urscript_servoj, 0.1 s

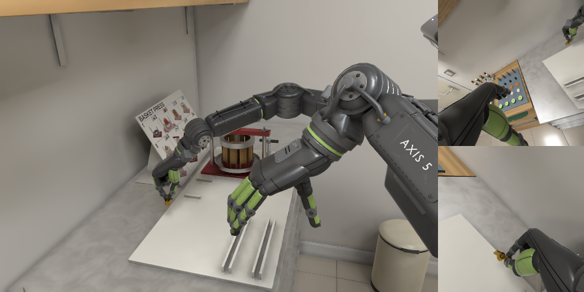R joints 95 25 -108 59 78 -49 43, 696 -182 95, -1 0 -100, 100 1 -1, 0, tips 15 40 124, 17 54 125, 6 45 63, -10 41 57, -22 42 51. L joints 112 65 -73 124 87 -96 58, 405 248 318, 0 -1 -100, -100 -1 0, 96, tips 15 12 123, 21 -106 124, 4 -106 125, -13 -107 122, -28 -104 102. Torso joints 425. Base. Camera 436 693 626, 10 -92 -39, -99 -10 -4
servoj([1.6626, 0.4319, -1.8897, 1.0255, 1.3654, -0.8588, 0.7472]) # right
rq_move(255) # right
set_thumb([0.015, 0.040, 0.124]) # right
set_index([0.017, 0.054, 0.125]) # right
set_middle([0.006, 0.045, 0.063]) # right
set_ring([-0.010, 0.041, 0.057]) # right
set_little([-0.022, 0.042, 0.051]) # right
servoj([1.9580, 1.1348, -1.2778, 2.1614, 1.5149, -1.6786, 1.0191]) # left
rq_move(0) # left
set_thumb([0.015, 0.012, 0.123]) # left
set_index([0.021, -0.106, 0.124]) # left
set_middle([0.004, -0.106, 0.125]) # left
set_ring([-0.013, -0.107, 0.122]) # left
set_little([-0.028, -0.104, 0.102]) # left
set_torso([0.425])
set_base([0.000, 0.000, 0.0000])

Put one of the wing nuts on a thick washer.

servoj([1.6771, 0.4594, -1.8810, 1.0192, 1.3656, -0.8752, 0.7418]) # right
rq_move(254) # right
set_thumb([0.016, 0.053, 0.120]) # right
set_index([0.019, 0.042, 0.120]) # right
set_little([-0.021, 0.041, 0.051]) # right
set_base([0.000, 0.000, 0.0001])
